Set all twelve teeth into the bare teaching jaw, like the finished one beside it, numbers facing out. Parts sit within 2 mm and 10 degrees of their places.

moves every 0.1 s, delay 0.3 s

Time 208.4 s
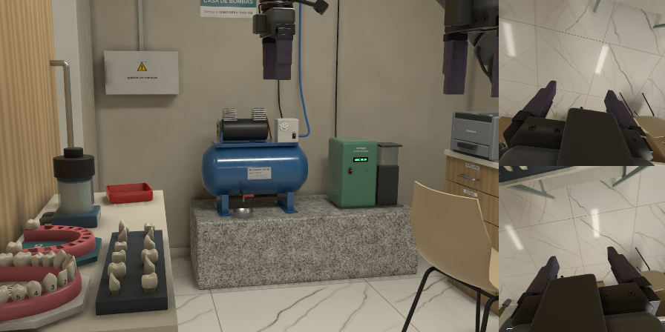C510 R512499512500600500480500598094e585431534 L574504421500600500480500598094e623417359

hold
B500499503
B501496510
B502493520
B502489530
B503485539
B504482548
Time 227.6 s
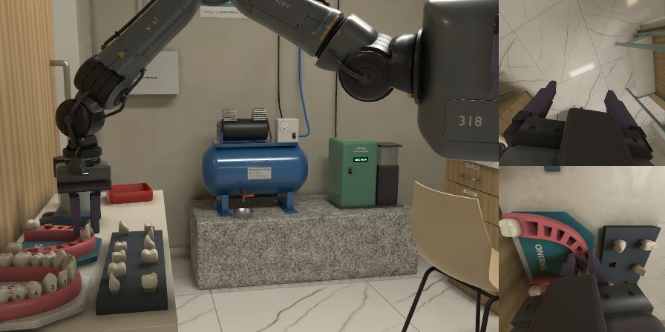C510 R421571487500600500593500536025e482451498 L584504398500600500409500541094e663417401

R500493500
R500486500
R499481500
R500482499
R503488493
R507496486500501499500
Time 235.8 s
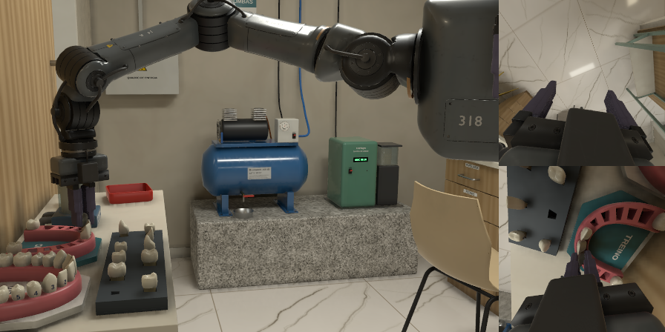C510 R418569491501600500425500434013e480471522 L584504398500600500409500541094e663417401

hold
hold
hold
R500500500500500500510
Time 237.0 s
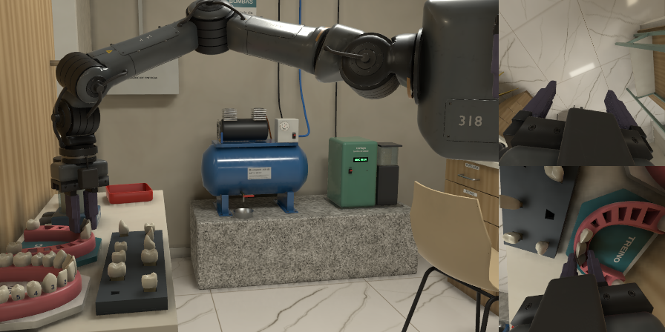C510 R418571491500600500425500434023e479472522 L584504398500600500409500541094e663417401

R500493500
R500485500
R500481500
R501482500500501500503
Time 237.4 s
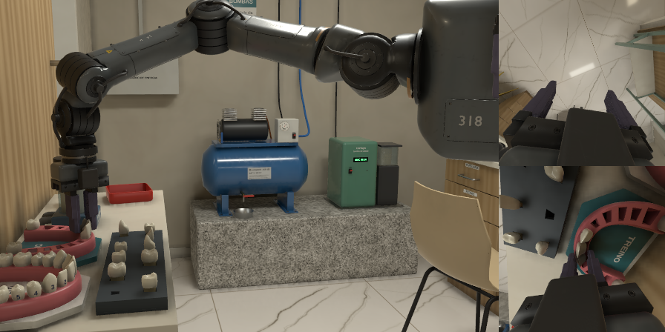C510 R418571491501600500425500434023e479472522 L584504398500600500409500541094e663417401

R508488498500504500500
R518496496500508500500
R534500493500516500500
R549501490500523500500
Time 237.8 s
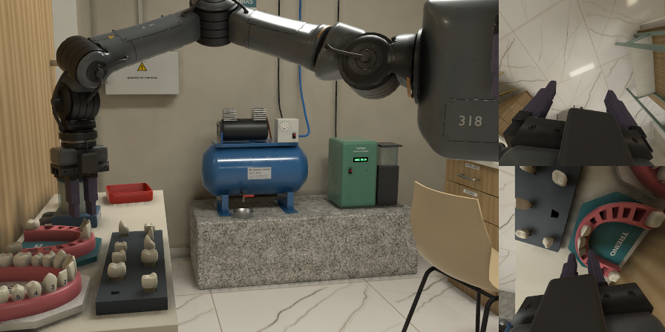C510 R419563491500600500424500435023e481469523 L584504398500600500409500541094e663417401

R555503489500525500500
R553507489500525500500
R540507491500519499500
R525506495500512499500
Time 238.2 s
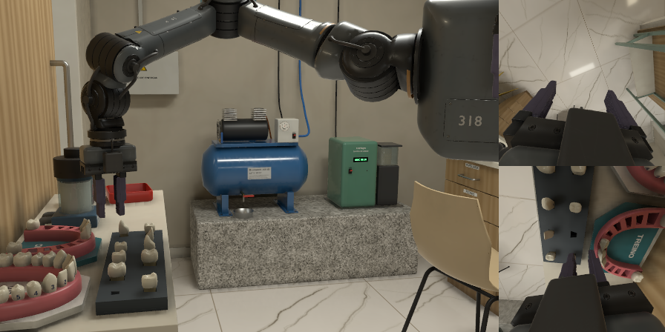C510 R433563487500600500411500454026e487464530 L584504398500600500409500541094e663417401

R510503498
R503501499
hold
hold
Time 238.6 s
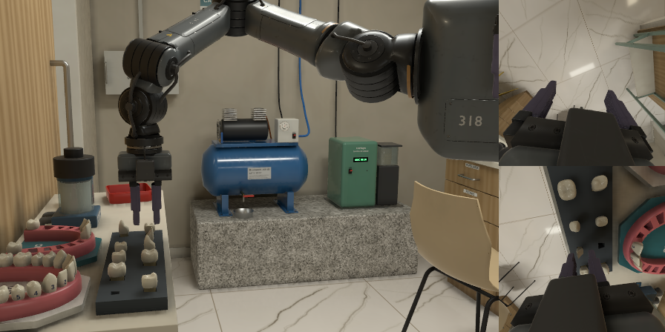C510 R451566484500600500402500482026e491463536 L584504398500600500409500541094e663417401

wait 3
R501505500
R501509499500501500500
R501512499
R500513500
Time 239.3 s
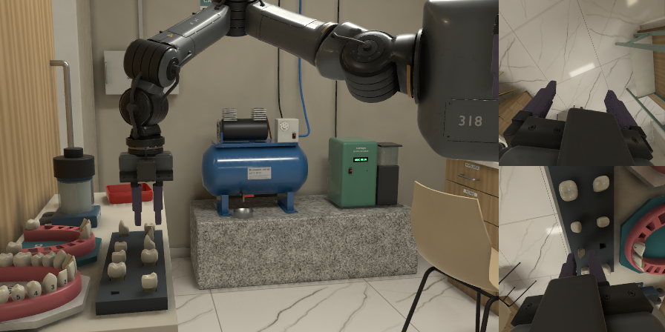C510 R451566483500600500402500482026e491463536 L584504398500600500409500541094e663417401

R500512501
R500509500
R500506500
R500503500
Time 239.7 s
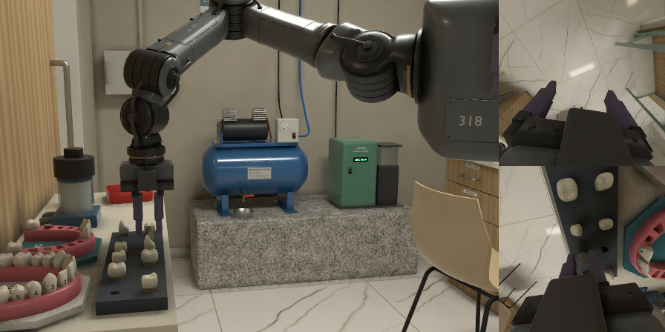C510 R452571483500600500402500482026e490465535 L584504398500600500409500541094e663417401

hold
hold
R500500500499500500481
hold
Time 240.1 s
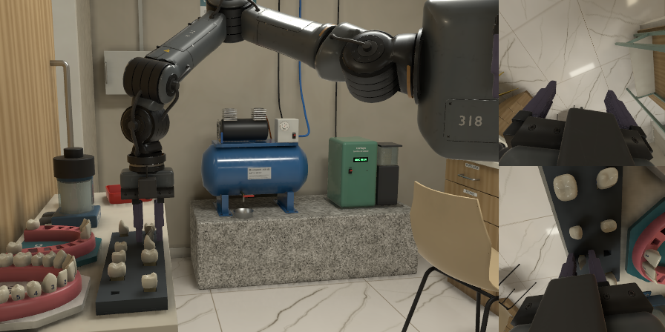C510 R452574483500600500402500482026e489466535 L584504398500600500409500541094e663417401

hold
hold
hold
hold
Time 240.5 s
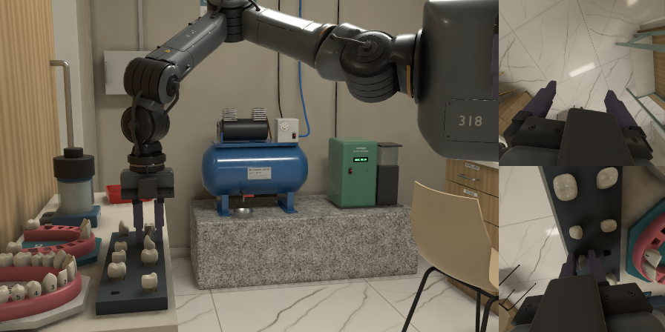C510 R452574483500600499402500482025e489466535 L584504398500600500409500541094e663417401

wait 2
R500493500
R500485500
R500478500
R499473500
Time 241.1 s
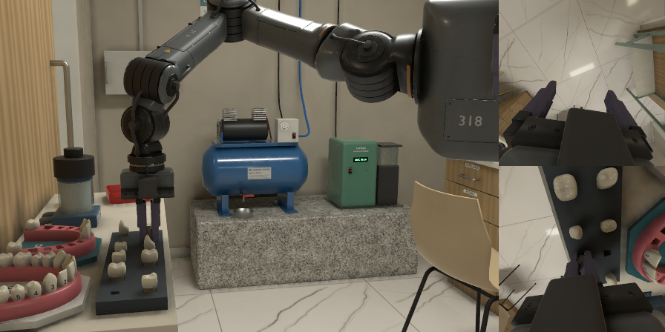C510 R452574483500600499402500482013e489466535 L584504398500600500409500541094e663417401

R492471498500504500500
R484474495501508500500
R468480489501516500500
R455487485500523500500e479507472
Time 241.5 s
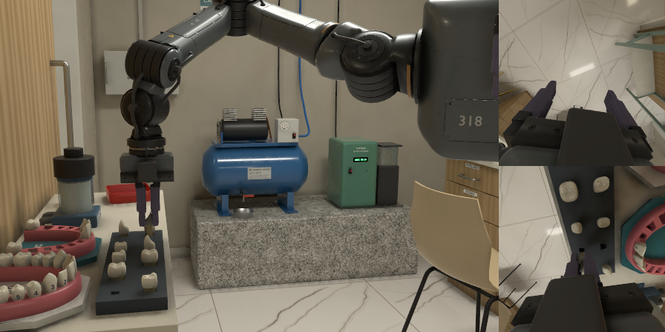C510 R451565483500600499402500482013e492462536 L584504398500600500409500541094e663417401

R451494484500525500500e477504464
R452500484500524500500e477512464
R464503488500519501500e483512472
R477503493500512501500e491504481
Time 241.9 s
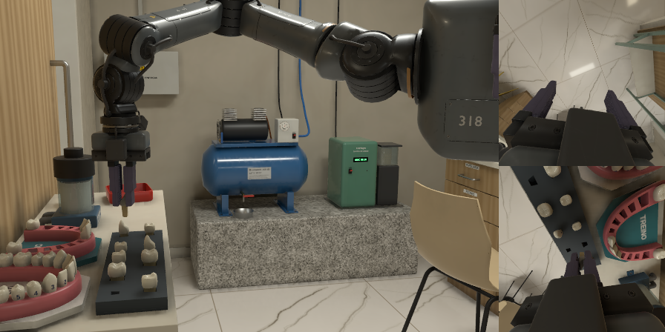C510 R438556479500600500400500506013e487463530 L584504398500600500409500541094e663417401

R488501496500505501500e496498489
hold
hold
R500500500500500500500
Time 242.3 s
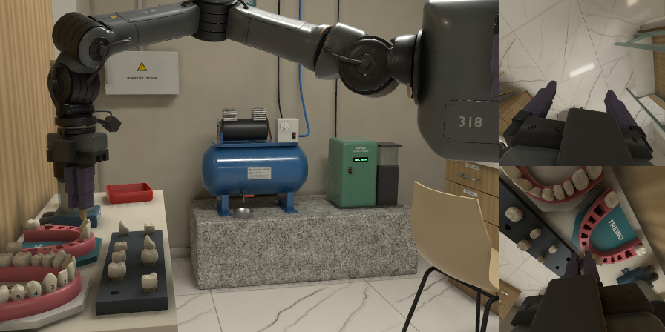C510 R422556474500600500406500534013e479467517 L584504398500600500409500541094e663417401

R500500500
hold
hold
R500506501
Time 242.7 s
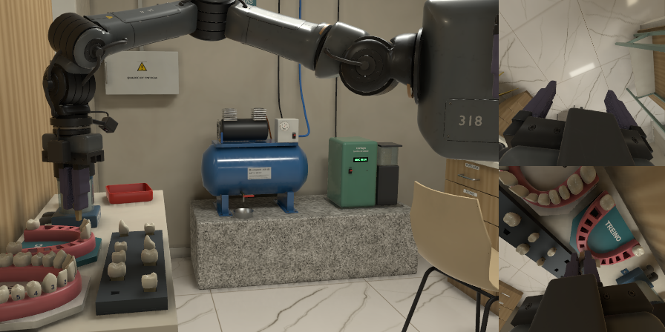C510 R421556473500600500406500535013e479466516 L584504398500600500409500541094e663417401

R499512501
R500517500
R500520500
R500520500
R500518500
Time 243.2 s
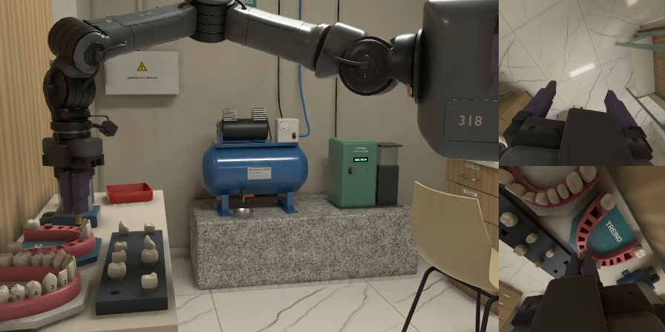C510 R421559474500600500406500535013e478468516 L584504398500600500409500541094e663417401

R500514500
R500511500
R500509500
R500506500
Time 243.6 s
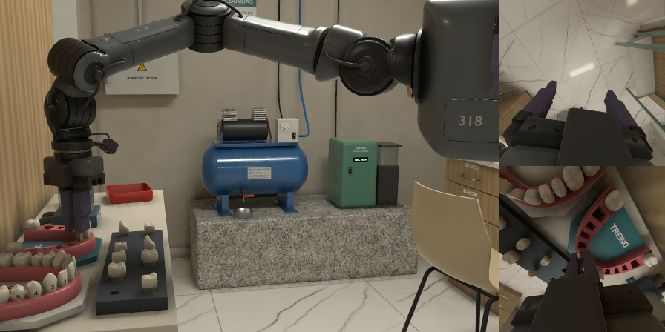C510 R421567474500600500406500535013e477473516 L584504398500600500409500541094e663417401

R500503500
hold
hold
R500500500500500500510
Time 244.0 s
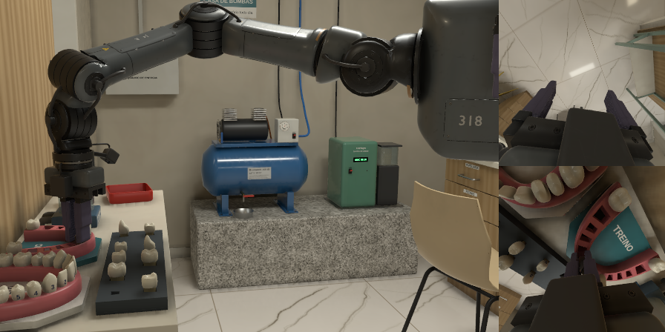C510 R421571474500600500406500535013e476475516 L584504398500600500409500541094e663417401

hold
hold
hold
hold
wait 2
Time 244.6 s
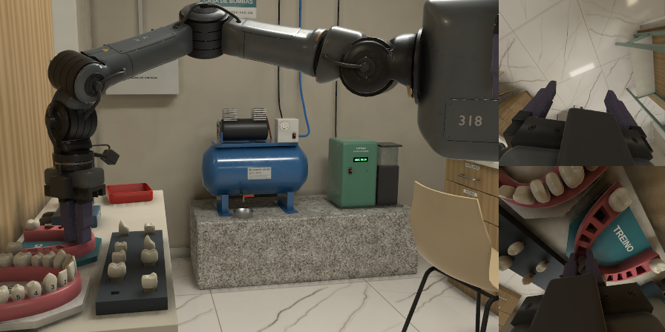C510 R421572474500600500406500535018e476475516 L584504398500600500409500541094e663417401

hold
R500493500
R500485500
R499481500
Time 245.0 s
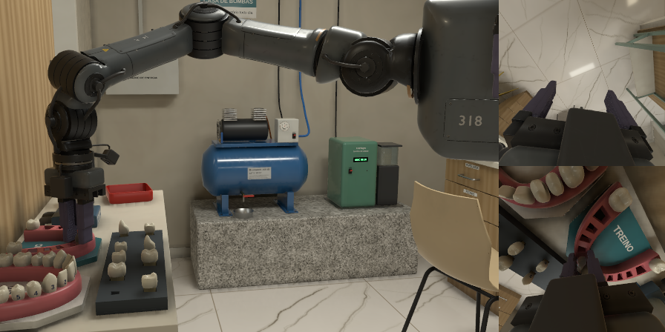C510 R421572474500600500406500535023e476475516 L584504398500600500409500541094e663417401

R501482500500500500508
R508489500500497500500
R518496499500492500500
R534499497500483500500
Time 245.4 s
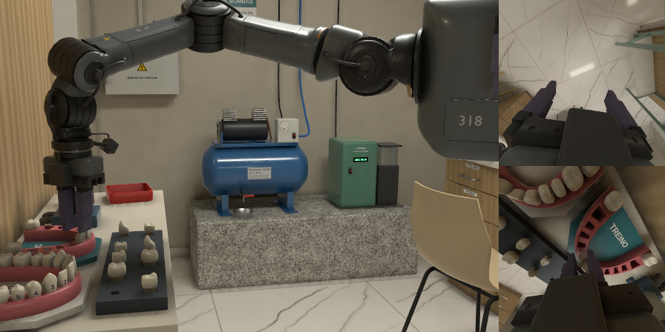C510 R421565474500600500406500535023e477472516 L584504398500600500409500541094e663417401

R548500496500477500500
R556504497500475499500
R554507497500475499500e515480512
R540507497500481499500
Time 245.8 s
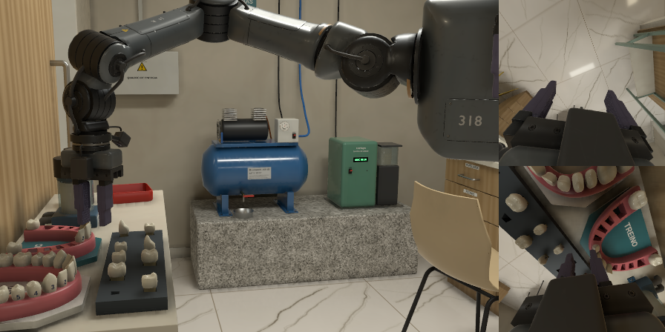C510 R432563473499600500401499517031e480467520 L584504398500600500409500541094e663417401

R524506498500488499500
R511504499
R503501500500499500500
hold
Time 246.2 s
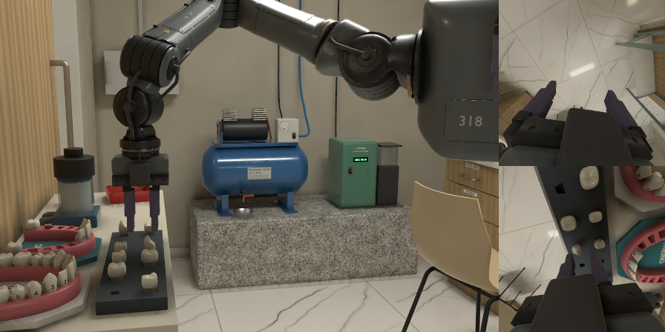C510 R451565471500600500401500487031e487459526 L584504398500600500409500541094e663417401

hold
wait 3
R500504500
R500509500
R500512500
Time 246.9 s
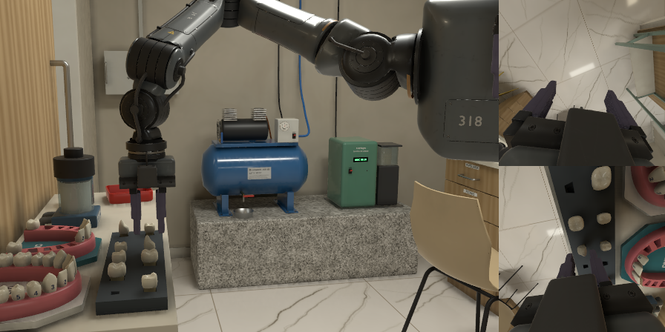C510 R454566471500600500402500482031e487459526 L584504398500600500409500541094e663417401

R500513500
R500512500
R500509500
R500505500
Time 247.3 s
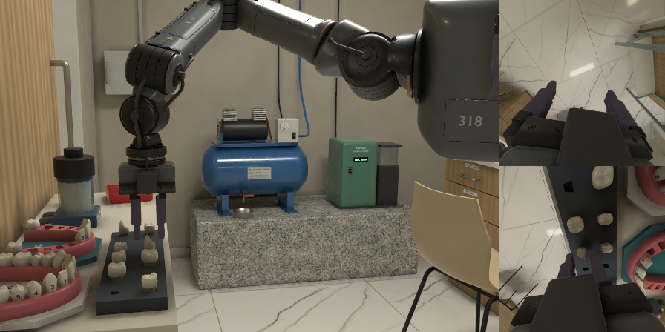C510 R454569471500600500402500482031e486460526 L584504398500600500409500541094e663417401

R500503500
hold
hold
R500500500500499500479
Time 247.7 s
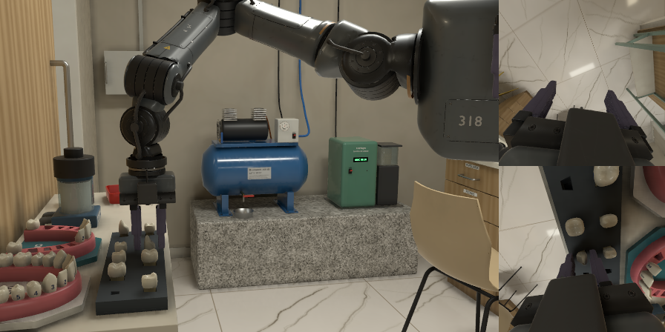C510 R454574471500600500402500483031e484463525 L584504398500600500409500541094e663417401

hold
hold
hold
hold
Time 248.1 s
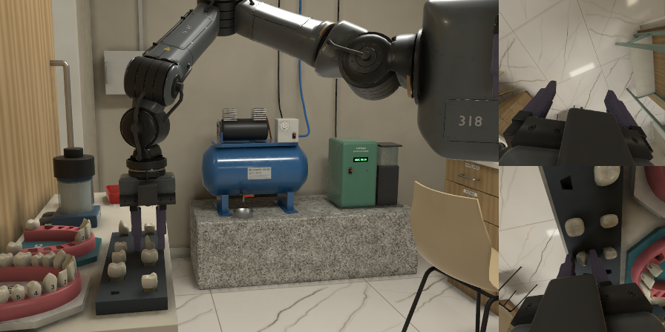C510 R454574471500600500402500482031e484463525 L584504398500600500409500541094e663417401

hold
hold
hold
hold
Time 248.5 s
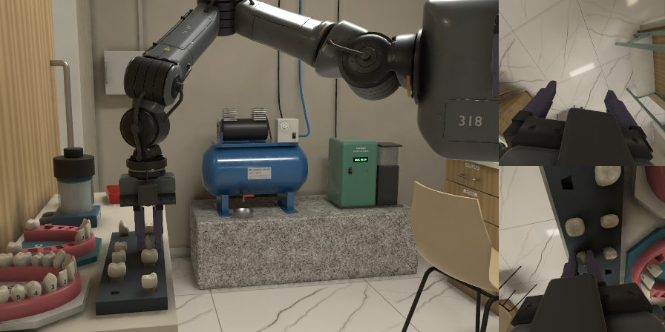C510 R454574471500600500402500482019e484463525 L584504398500600500409500541094e663417401

hold
R500493500
R500485500
R500477500
R499473500
R497472500500495500500
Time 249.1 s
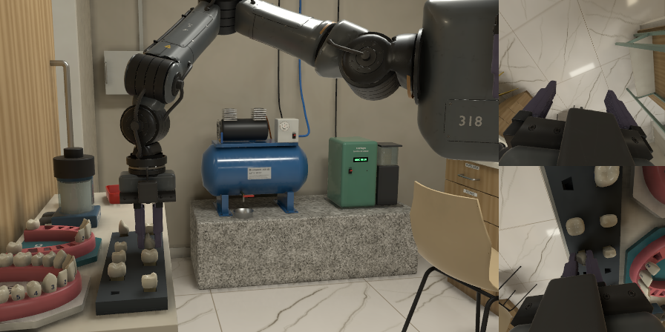C510 R454572471500600500402500482018e485462525 L584504398500600500409500541094e663417401

R493473500500487500500
R487480499500476500500
R481487499500466500500
R477494499500458500500
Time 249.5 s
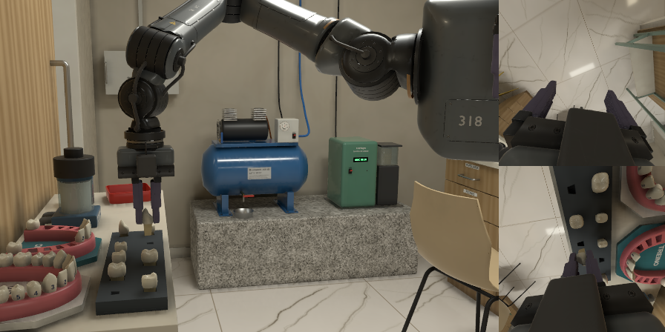C510 R453560471500600500403500476018e488456527 L584504398500600500409500541094e663417401

R475498499500454500500e496491480
R474500498500453500500
R474500498500452500500
R474500499500452500500
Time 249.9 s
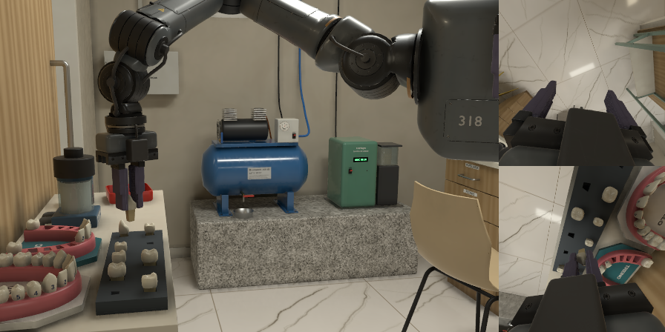C510 R444555471500600500430500429018e489452523 L584504398500600500409500541094e663417401

R474500499499452501500
R474501498499452501500
R475501498500453500500
R476502499500456500500
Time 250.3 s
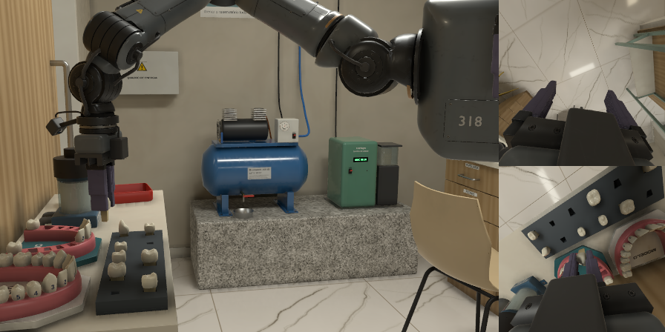C510 R433555470501600500495500400018e486449512 L584504398500600500409500541094e663417401

R479502499500461501500
R485501500500472501500
R491501499500483500500
R495500500500492500500
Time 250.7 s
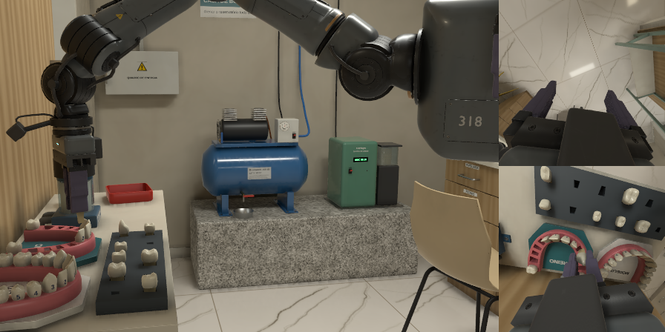C510 R422556470501600500560500420018e484448501 L584504398500600500409500541094e663417401

R499500500
hold
hold
hold
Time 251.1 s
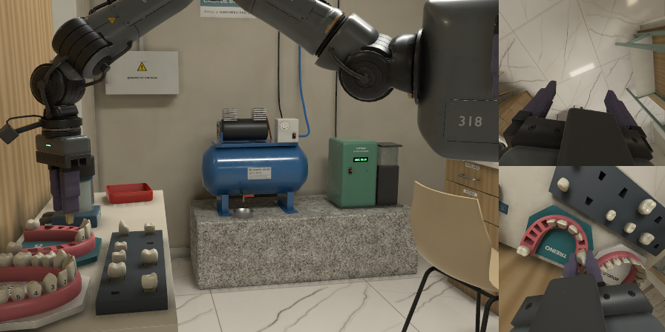C510 R418556469500600501577500436018e483449496 L584504398500600500409500541094e663417401

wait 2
R500506500499499500500
R501512500
R501518501
R500520500
R500519500
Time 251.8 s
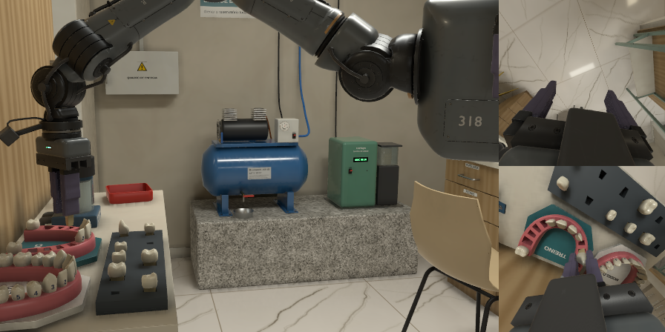C510 R418558469500600500577500436018e483449496 L584504398500600500409500541094e663417401

R499517500
R500515500
R500512500
R500508500
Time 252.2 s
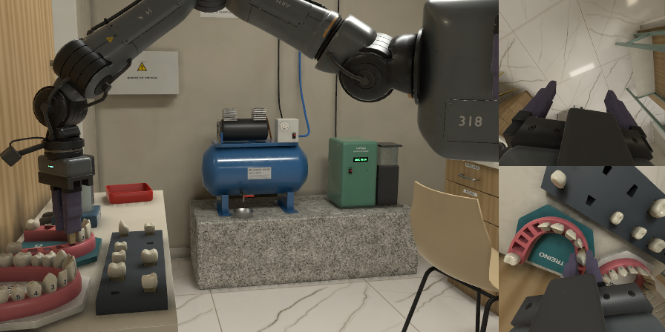C510 R419566469500600500577500436018e480454496 L584504398500600500409500541094e663417401

R500506500
hold
R500501500
hold
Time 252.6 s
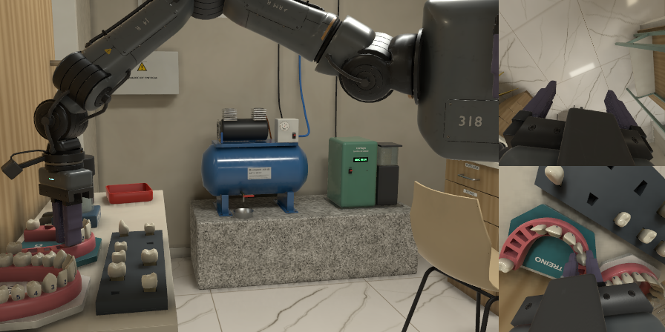C510 R418571469500600500577500436018e478457496 L584504398500600500409500541094e663417401

hold
hold
R500501500500500500510
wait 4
R500500500
hold
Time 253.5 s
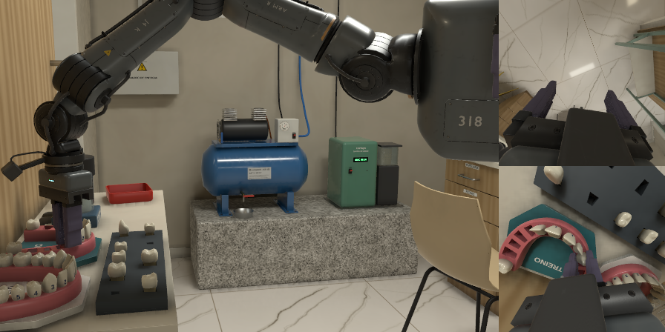C510 R418572469500600500577500436024e478457496 L584504398500600500409500541094e663417401

hold
R500493500
R500485500
R500481500
R501482501500499500503
R504488506500494500500
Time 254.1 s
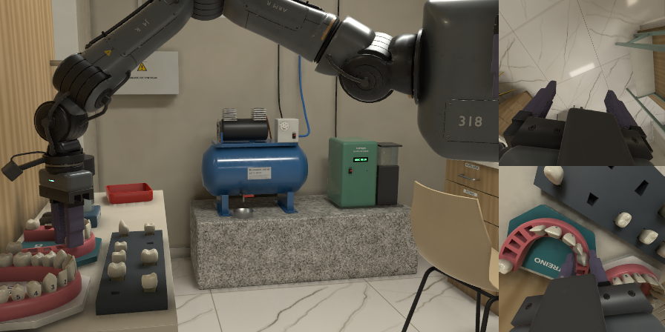C510 R419572469500600500577500436028e478457496 L584504398500600500409500541094e663417401

R510496514500487500500e508487503
R519500526500474500500e512481507
R527500537500463500500e517477512
R530503543500458500500e517478511
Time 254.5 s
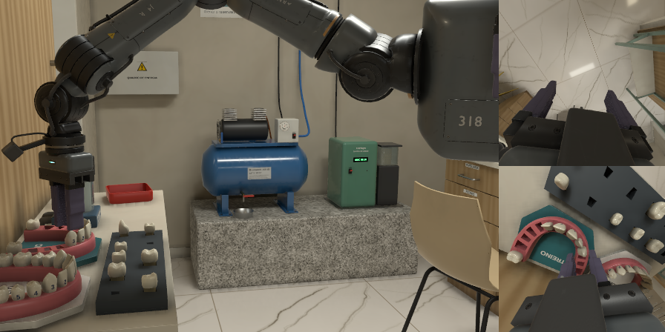C510 R419563471500600500580500439028e481452497 L584504398500600500409500541094e664417401

R530507541500460499500e515483507
R522507530500470499500e509489503
R513506518500481500500e504495501
R506503509501491500500e501498500
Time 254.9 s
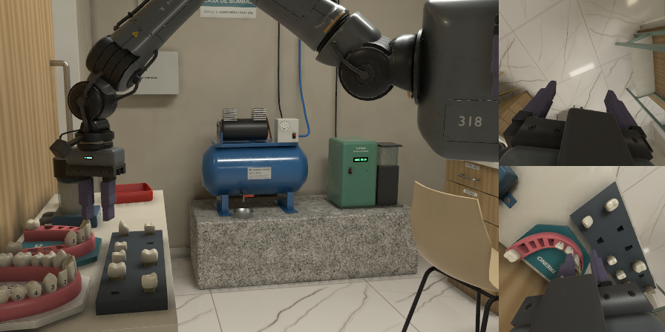C510 R430564485500600500599500486031e488442501 L584504398500600500409500541094e663417401

R502501503
R500500500500500500500
hold
hold
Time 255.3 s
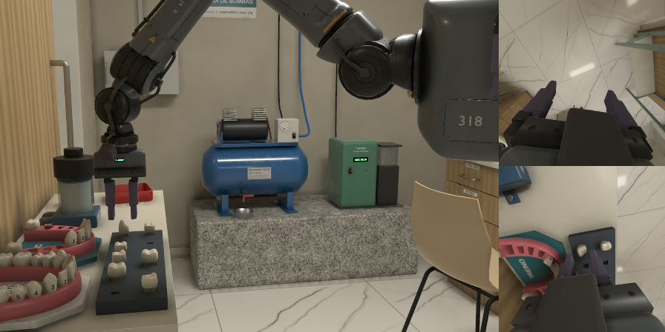C510 R437566495500600500598500518031e491439502 L584504398500600500409500541094e663417401

hold
hold
R500504500
R500509501
R500512501
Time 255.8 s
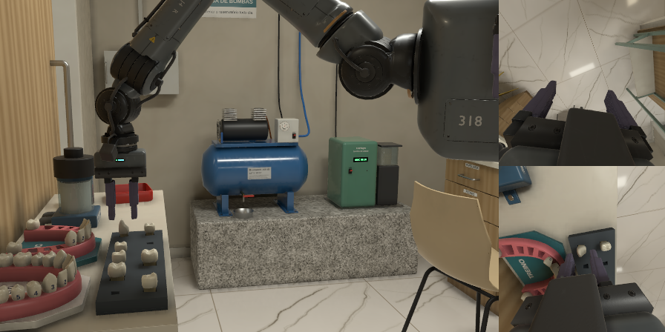C510 R437566495500600500598500518031e491439502 L584504398500600500409500541094e663417401

R500513500
R499511499
R500508500
R500505500
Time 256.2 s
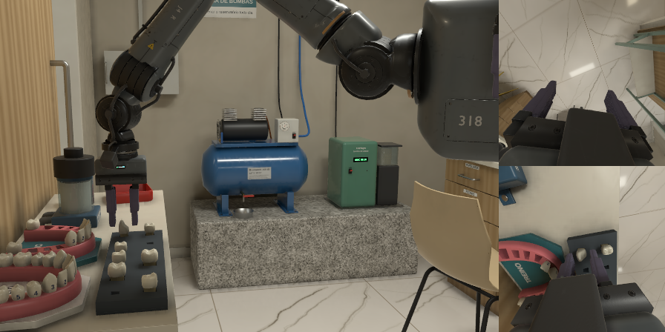C510 R437571495500600500598500518031e489442503 L584504398500600500409500541094e663417401

R500503500
hold
hold
R500500501500500500478
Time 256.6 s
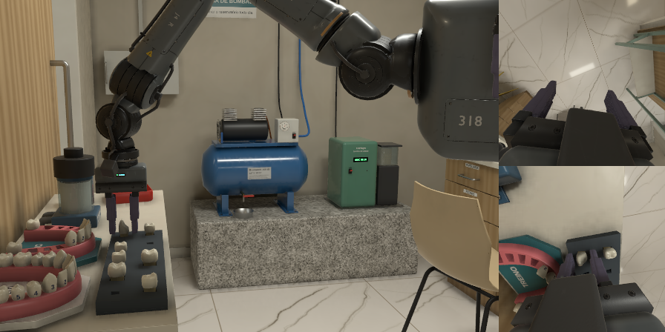C510 R437574495500600500598500518031e487444503 L584504398500600500409500541094e663417401

hold
R500500500
hold
hold
hold
